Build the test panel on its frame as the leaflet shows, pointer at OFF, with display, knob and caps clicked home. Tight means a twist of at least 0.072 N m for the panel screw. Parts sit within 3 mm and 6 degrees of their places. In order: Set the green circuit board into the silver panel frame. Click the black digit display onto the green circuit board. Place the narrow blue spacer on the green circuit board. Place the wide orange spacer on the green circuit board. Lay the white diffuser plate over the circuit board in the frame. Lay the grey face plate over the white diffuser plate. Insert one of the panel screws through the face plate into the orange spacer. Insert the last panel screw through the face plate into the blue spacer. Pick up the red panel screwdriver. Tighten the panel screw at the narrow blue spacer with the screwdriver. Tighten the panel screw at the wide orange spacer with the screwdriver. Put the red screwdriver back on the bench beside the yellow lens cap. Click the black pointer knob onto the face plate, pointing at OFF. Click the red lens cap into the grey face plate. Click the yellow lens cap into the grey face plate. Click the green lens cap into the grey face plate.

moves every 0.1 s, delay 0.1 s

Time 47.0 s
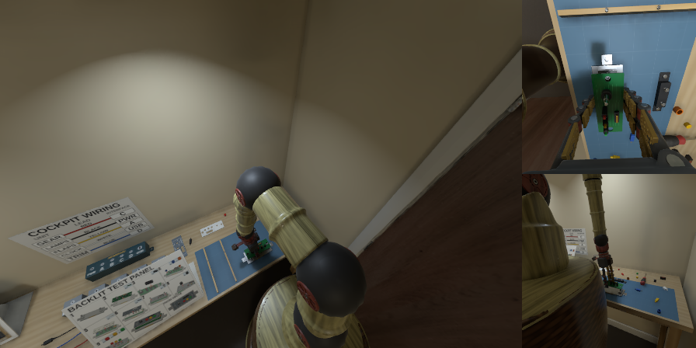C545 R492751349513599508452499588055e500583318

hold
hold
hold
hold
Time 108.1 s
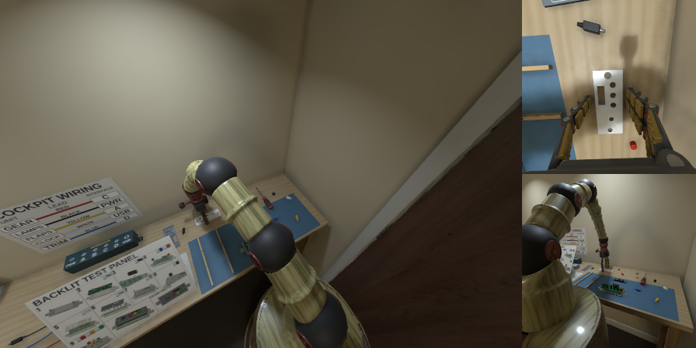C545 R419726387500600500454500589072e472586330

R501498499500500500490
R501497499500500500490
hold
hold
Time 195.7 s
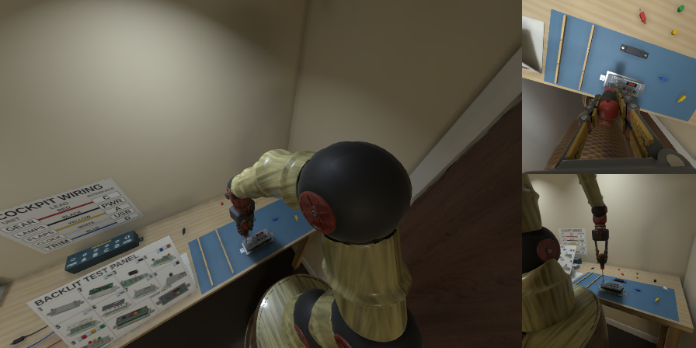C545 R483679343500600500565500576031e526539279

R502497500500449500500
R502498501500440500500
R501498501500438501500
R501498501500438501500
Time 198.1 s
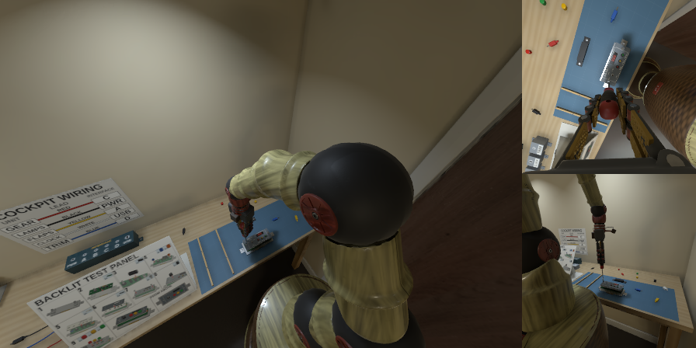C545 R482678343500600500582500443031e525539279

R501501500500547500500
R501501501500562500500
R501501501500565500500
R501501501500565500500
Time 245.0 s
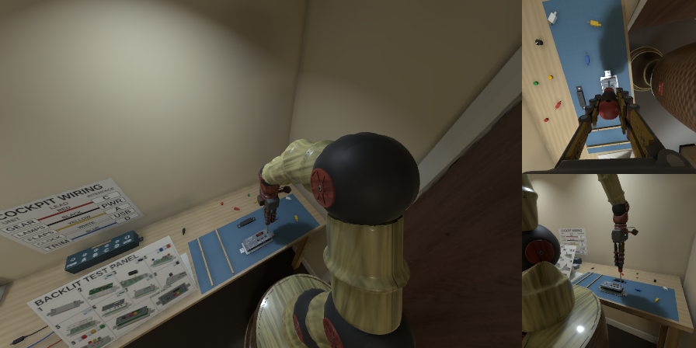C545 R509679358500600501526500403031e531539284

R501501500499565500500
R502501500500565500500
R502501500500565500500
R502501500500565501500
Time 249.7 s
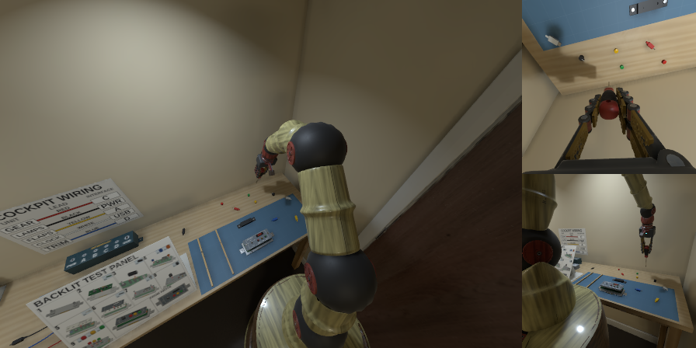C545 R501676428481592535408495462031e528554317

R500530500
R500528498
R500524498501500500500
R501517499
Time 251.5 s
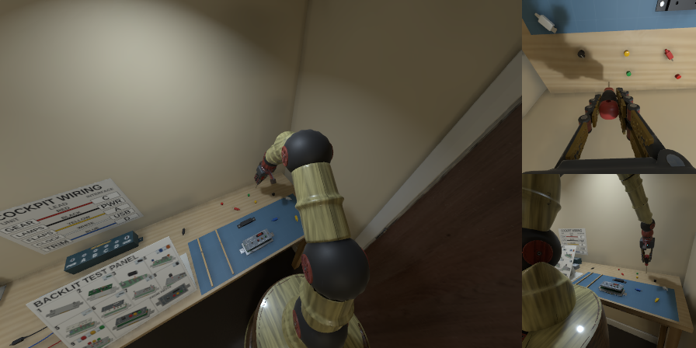C545 R501693431480591537412500452031e527563325

R502502496
R504504493498500499500
R504502492498500499500
R505506490496500498500
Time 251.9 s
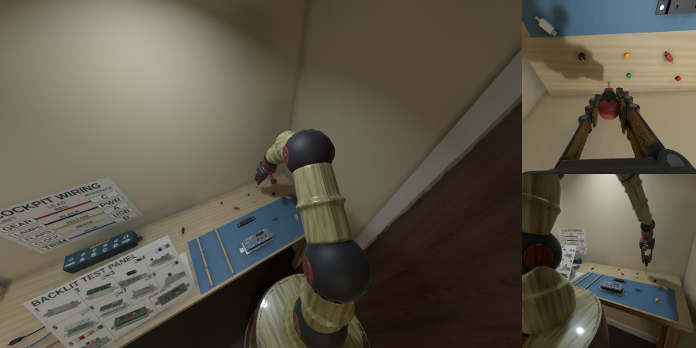C545 R502692430480591536412500452031e527562324

R507510486495500497500
R508513484494500497500
R509516483493500496500
R509519482492500496500
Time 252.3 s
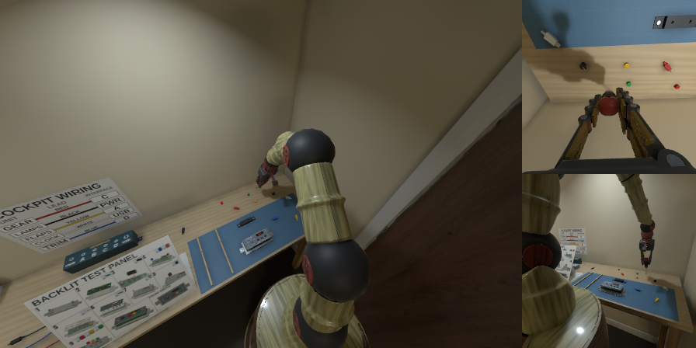C545 R504695425483593531412500452031e528562325

R509521482491500495500
R509521482491500495500
R508521483492500495500
R508522485492500496500
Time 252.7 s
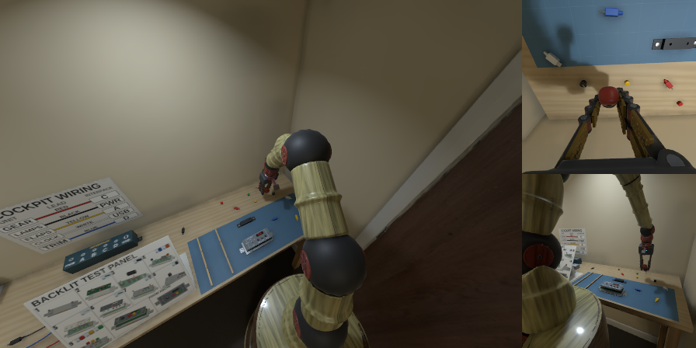C545 R508703418488597521412500452031e527564327

R507523487492500496500
R506524488492500495500
R504524490493500495500
R503522492493500496500
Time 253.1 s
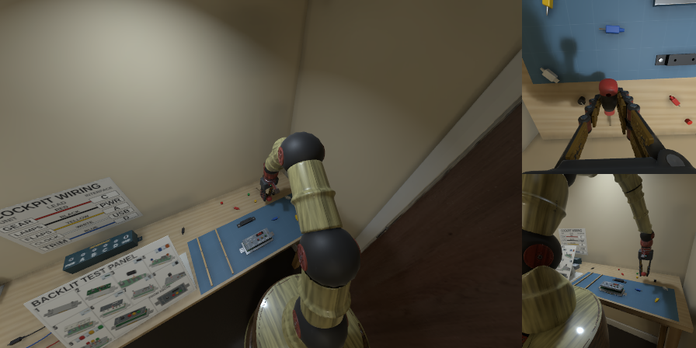C545 R510713413494599511412500452031e526569333

R503519494493500497500
R502516495494500497500
R501513497496500497500
R501510497497500498500
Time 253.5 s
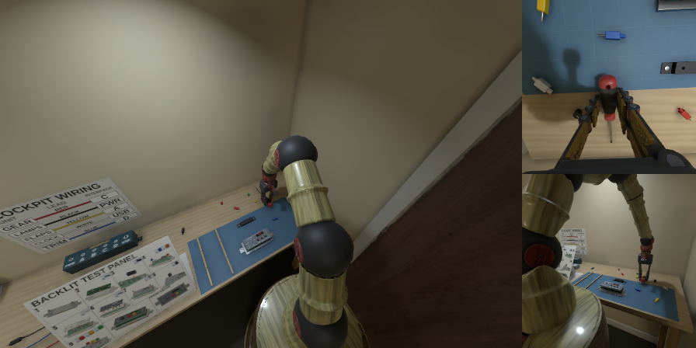C545 R511721412498600503412500452031e524575338

R501506498
hold
hold
hold
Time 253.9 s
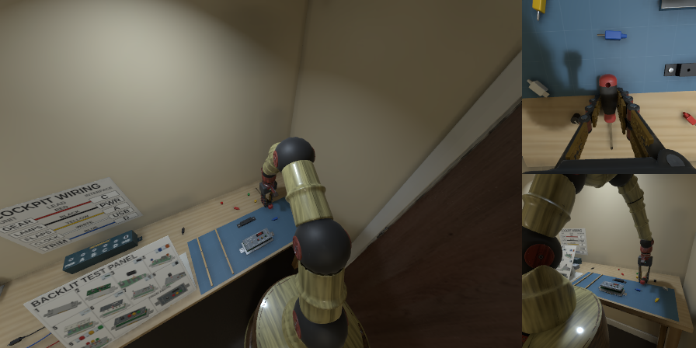C545 R512724411499600501412500452031e524577340

R500499499499500499500
hold
hold
R500499499499500500511
hold
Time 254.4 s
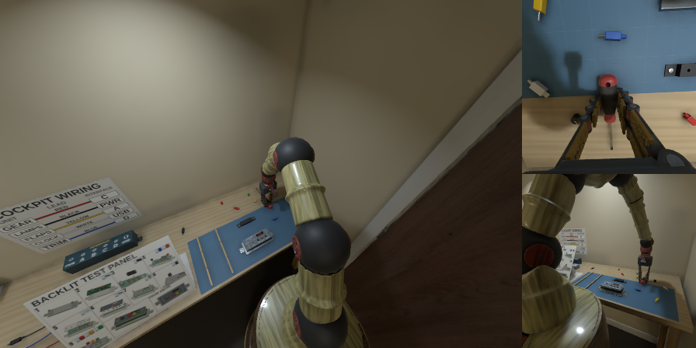C545 R512724411500600501412500452031e524577340

hold
R500498499
hold
hold
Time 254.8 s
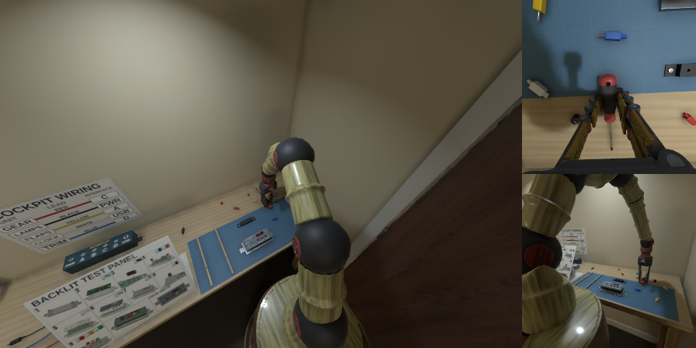C545 R511724411499600501412500452035e524578341

hold
hold
R500492499
R500480499
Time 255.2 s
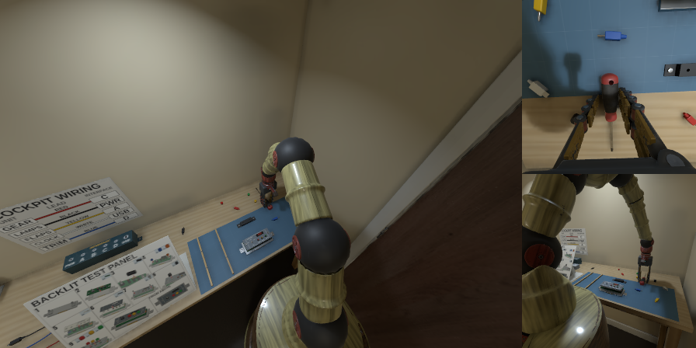C545 R512724411500600500412500452042e524578341

R500465501500501500500
R502454502500505500500
R507458511500517500500
R515472524500535500500
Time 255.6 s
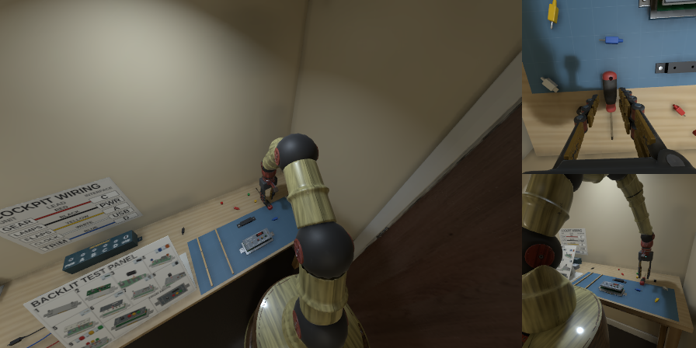C545 R512713412500600500411500455042e525571336

R521489535499549500500
R523497540499555500500
R521504535499549500500
R517511526500538500500
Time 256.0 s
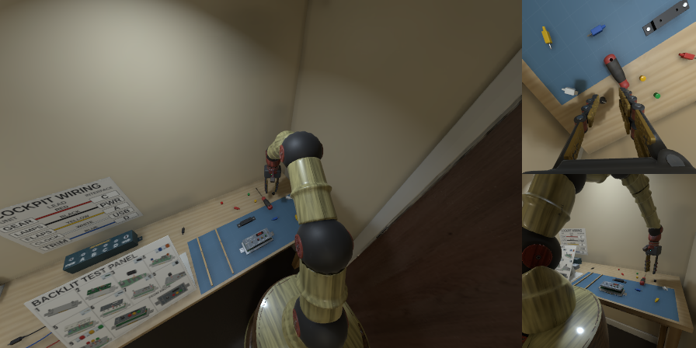C545 R519706424500600500401500512042e528573341

R511517515501525499500
R504518505501512499500
R500513500
R499506497
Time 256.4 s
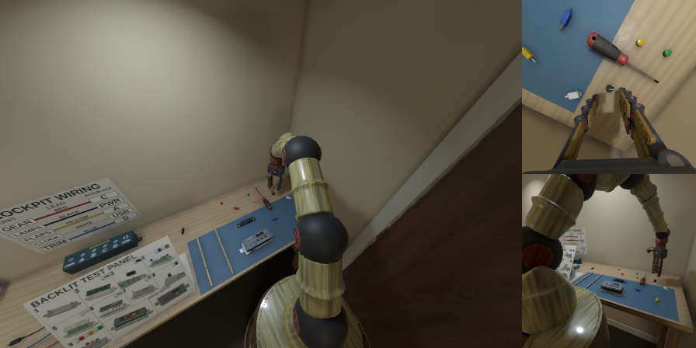C545 R524712432500600499413500549042e530581346

hold
hold
hold
R499506497500496500489
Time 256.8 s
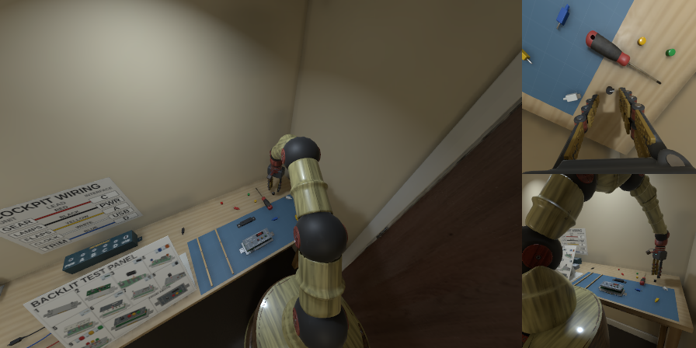C545 R524714431500600500413500549042e530582347

R498513495500493500500
R498519494500494500500
R499518497501497500500
R499517498
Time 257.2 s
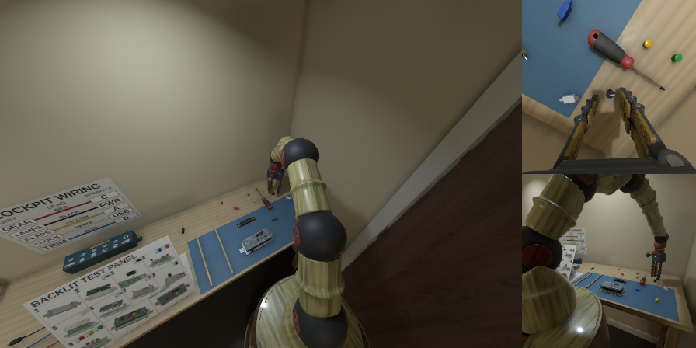C545 R523719430500600500410500543042e530584348

R500513498
R499509498
R500506498
hold
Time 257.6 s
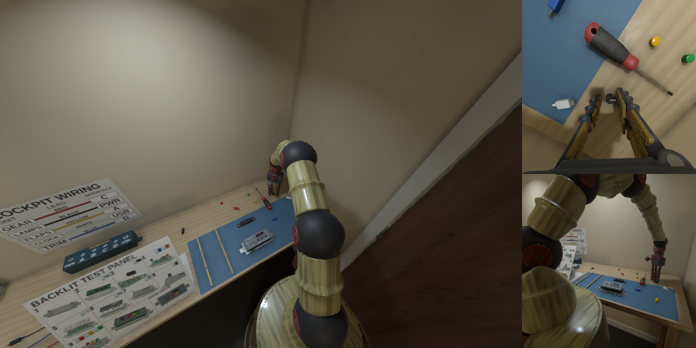C545 R523725430500600500409500542031e530587350

hold
R499498498500500500490
R499496498500500500490
R499495497500500500490
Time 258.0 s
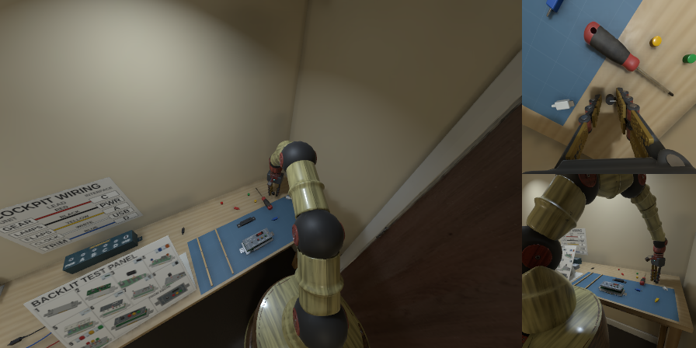C545 R523725431500600500409500542031e530588350

R499495498
hold
R499498499500500500482
hold
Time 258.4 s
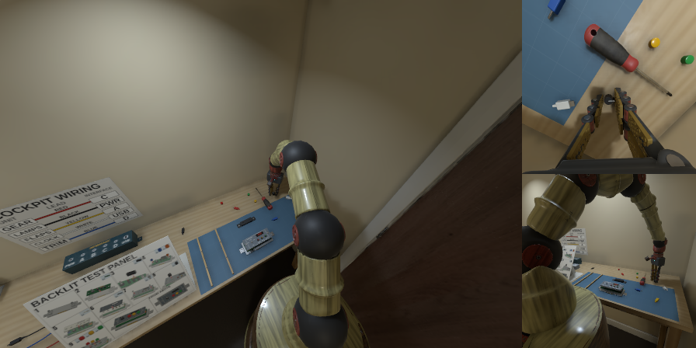C545 R523724430500600500409500542021e530587350

hold
hold
hold
hold
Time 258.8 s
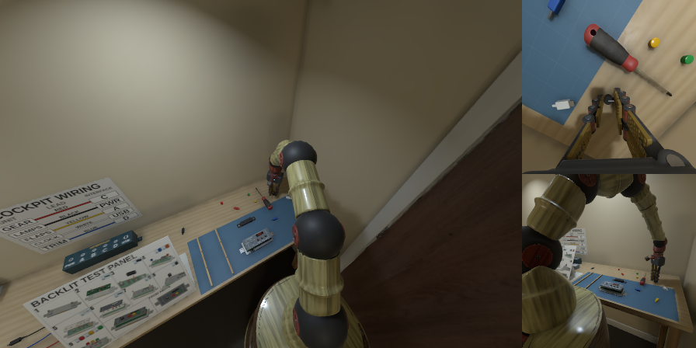C545 R523724430500600500409500542021e530587350

hold
hold
hold
hold
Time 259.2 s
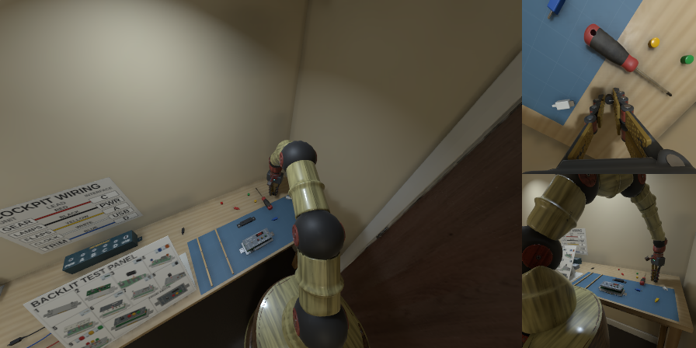C545 R523724430500600500409500542016e530587350

R500486498
R500473498
R499458498
R497455492500501500500
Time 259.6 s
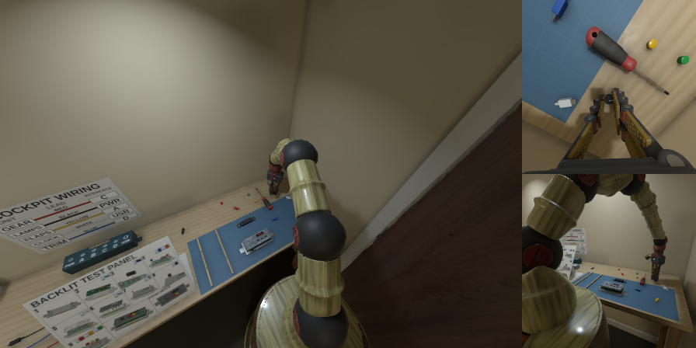C545 R523720429500600500409500542016e530584347

R490462474500505500500
R483476455499509500500
R477489440499512500500
R476494437499513500500
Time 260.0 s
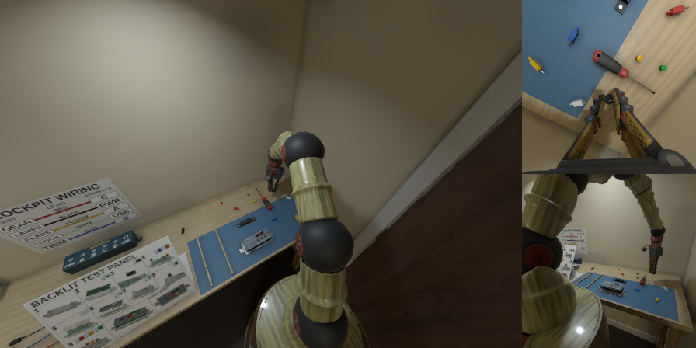C545 R519707421500600501412499548016e528572338

R476498435499514500500
R476498435499514500500
R476499435499514500500
R476498436499514501500
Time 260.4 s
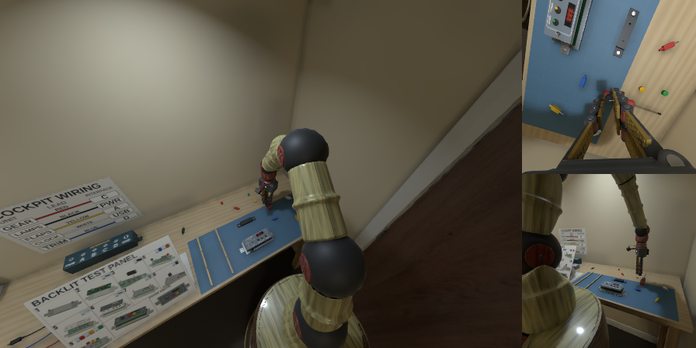C545 R510705396500600501423499563016e524561324

R476498436499514501500
R476498436499513501500
R477499436498513500500
R478499438499513501500
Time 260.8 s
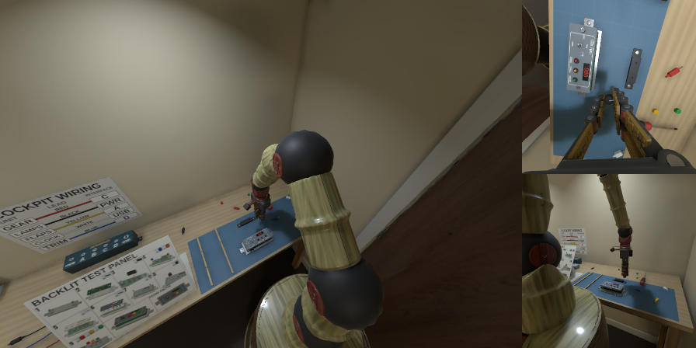C545 R500705371500600501436499577016e521554309

R480500445499512501500
R484501454499510501500
R490505470498506501500
R495508485499503501500
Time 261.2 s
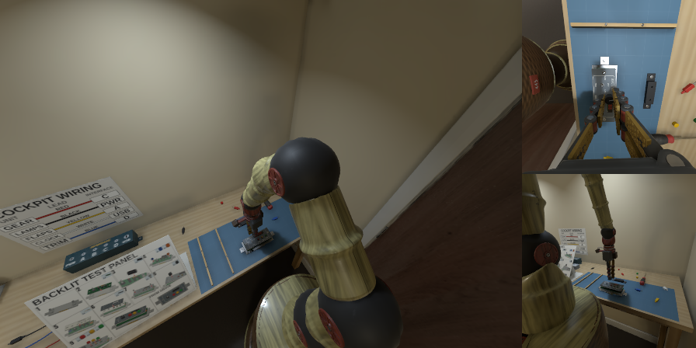C545 R491706350500600501449499586016e518550298

R499507496
hold
hold
R501498499500500500500
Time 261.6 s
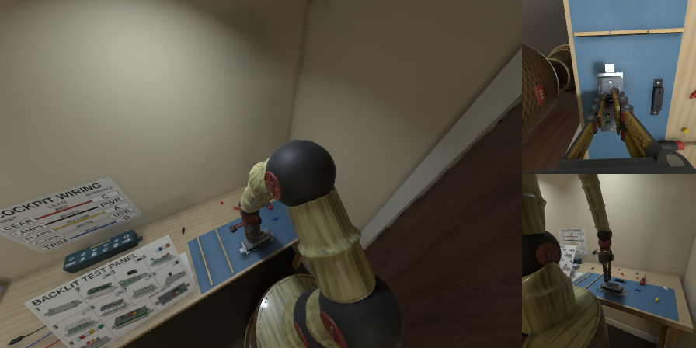C545 R490709346500600500452500587016e517551298

hold
hold
hold
hold
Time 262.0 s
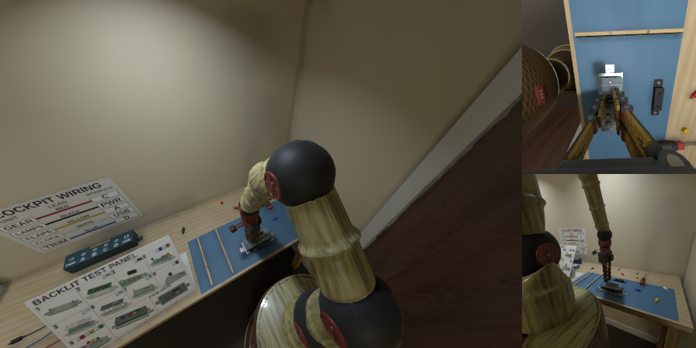C545 R489709346500600500452500587016e517551298

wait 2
R501499499
R500500498500501500500
R500503498
R501506499
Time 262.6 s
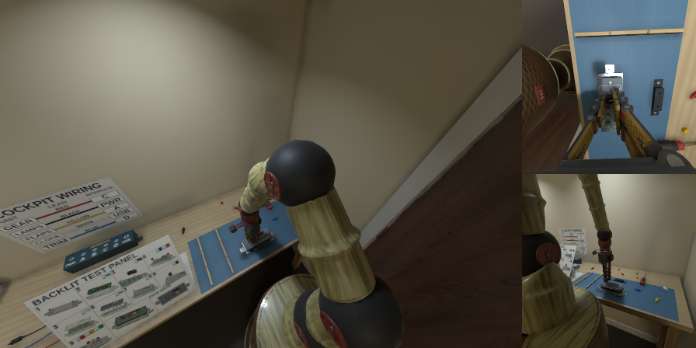C545 R489709346500600500452500588016e516551298

R502506500
R501505500
hold
hold
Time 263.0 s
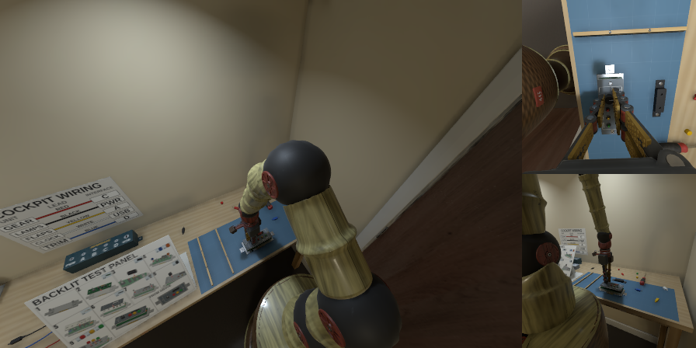C545 R489711346500600500452500588016e516552299

R501501499
R501500499
R501499500
R500497500
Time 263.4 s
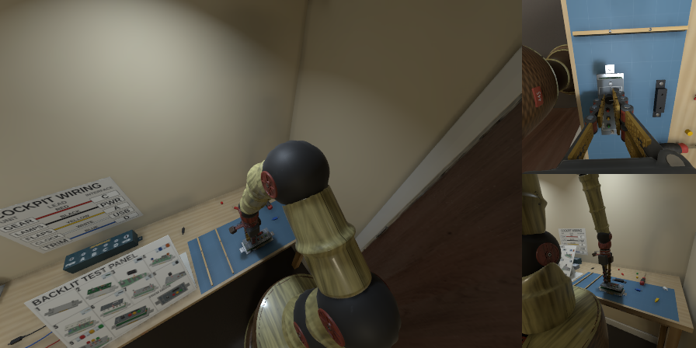C545 R489711346500600500452500588016e515552300

hold
R500498499
hold
R501499498
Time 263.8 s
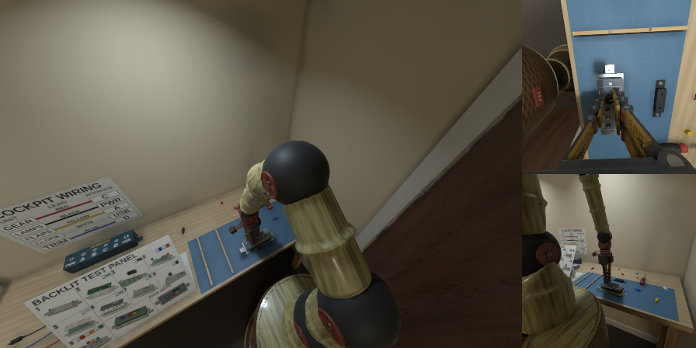C545 R489711346500600500452500588016e515552300

hold
R502499499
hold
R501499500
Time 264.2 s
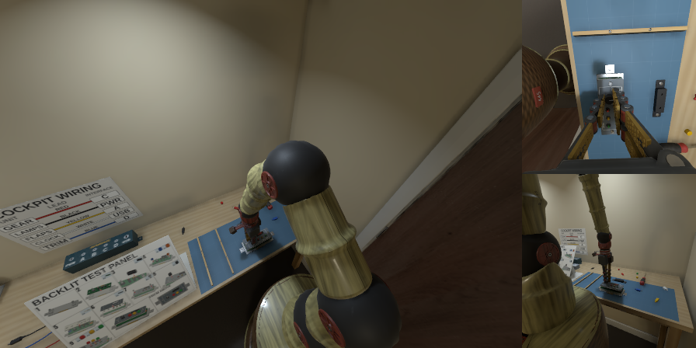C545 R489711345500600500452500588016e515552299

hold
R500499500
hold
R501499499
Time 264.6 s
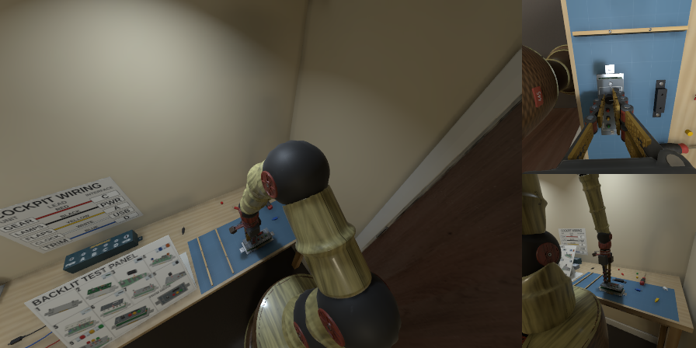C545 R489711346500600500452500588016e515552300

R501500499
hold
hold
hold
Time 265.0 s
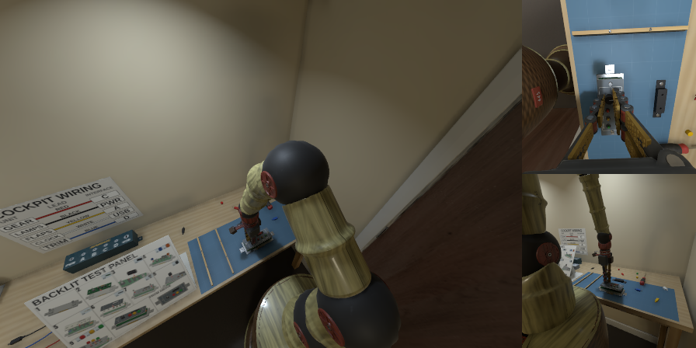C545 R489712346500600500452500588016e515552300

R501501499
R501503499
R501505499
R500505499
R500505499
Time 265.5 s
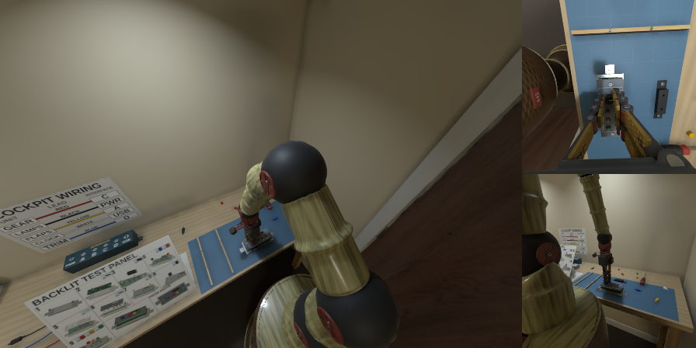C545 R489713346500600500452500588016e515553301

R501507499
hold
hold
R500504498
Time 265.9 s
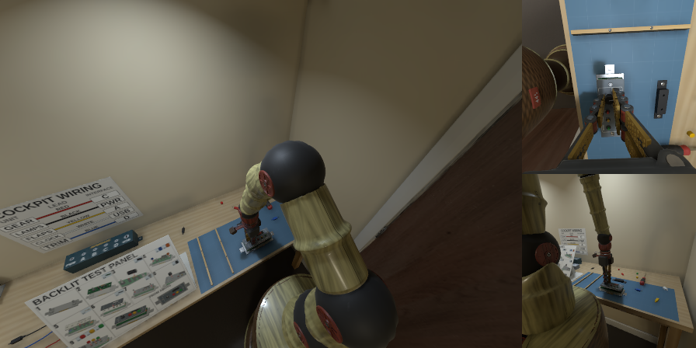C545 R489713346500600500452500588016e514553302

R500501498
R500498498
R500496498
hold
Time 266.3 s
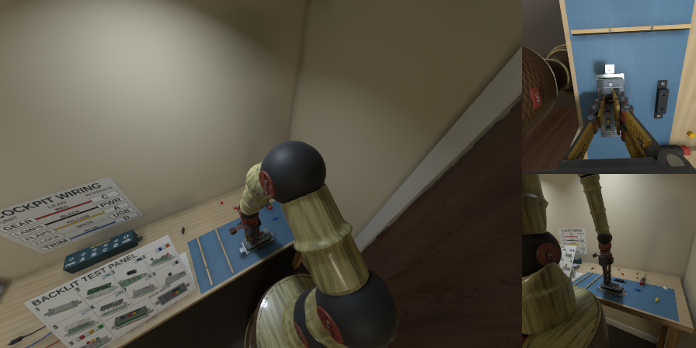C545 R489713345500600500452500588016e514553301

hold
R500496498500500500512
hold
hold
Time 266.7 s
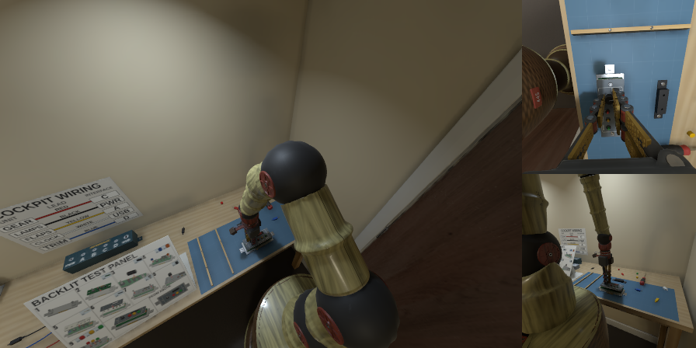C545 R489713345500600500452500588016e515553300

hold
hold
hold
hold
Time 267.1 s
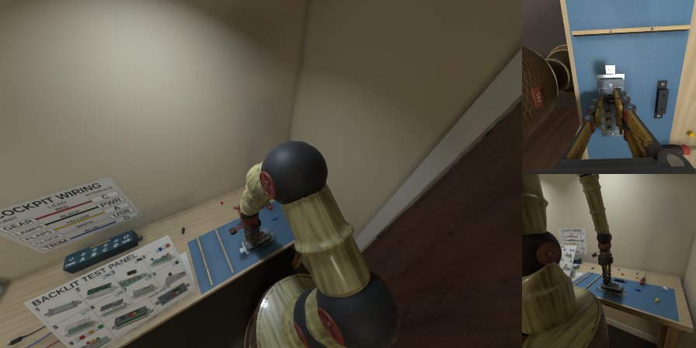C545 R489713345500600500452500588026e515553300

hold
R500496501
R500487502
R497479505
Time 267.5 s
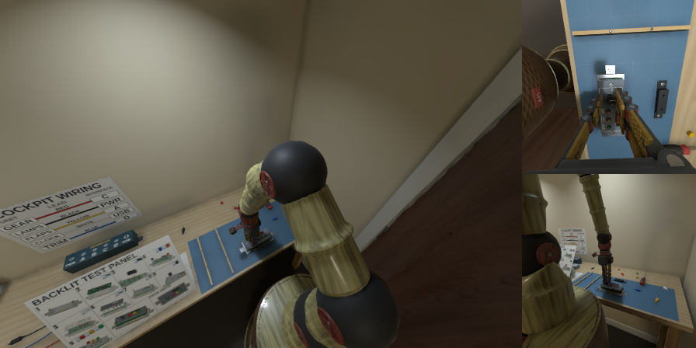C545 R489712345500600500452500588028e515553300

R485480520
R473487537
R463495550
R461499552
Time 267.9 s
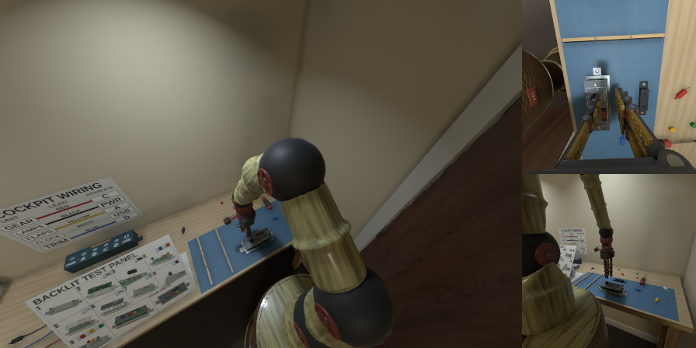C545 R481705356500600500452500588028e513552302

R461499552
R462497551
R463497550
R462498551
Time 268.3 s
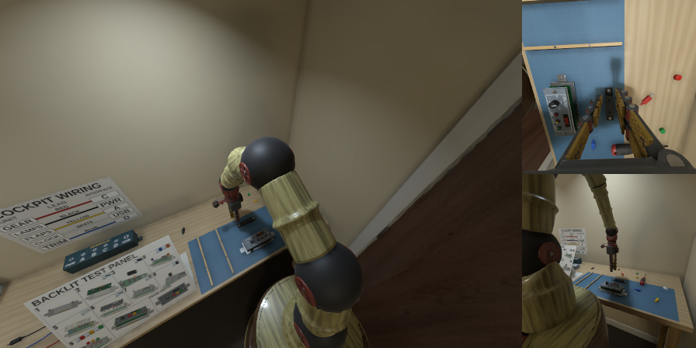C545 R466705376501600499452501588028e505559313

R461499552
R461499552
R462499550
R465500547
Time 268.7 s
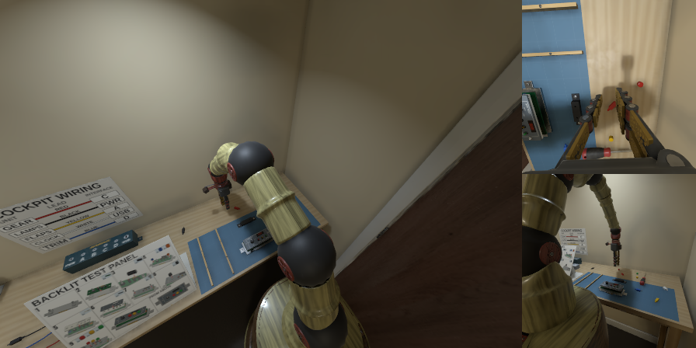C545 R451705397501600499452501588028e496570325

R473508537
R483516525
R493519511
R499515503
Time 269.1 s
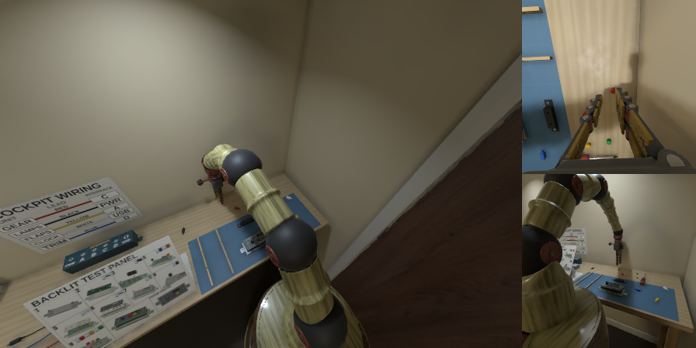C545 R441710410501600499452501588028e489583335

R501508499
R502503498
hold
hold
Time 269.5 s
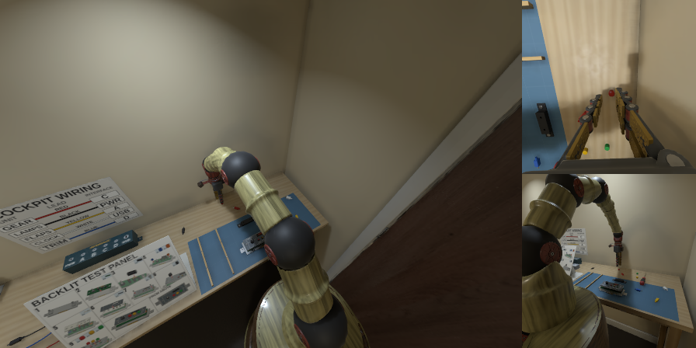C545 R440714411500600500452500588028e488586337

hold
hold
hold
R503498499
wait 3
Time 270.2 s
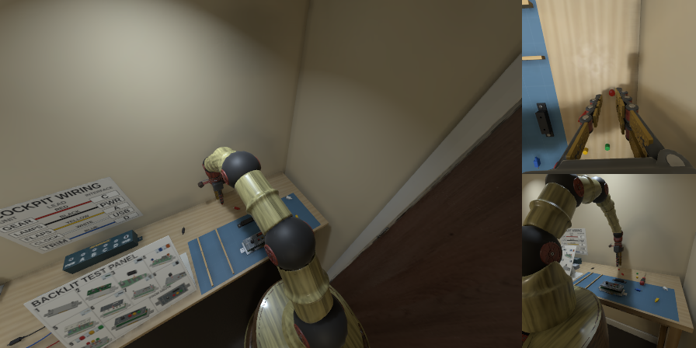C545 R441714411500600500452500588028e488586336

R502505502
R502512505
R503519504
R502518503
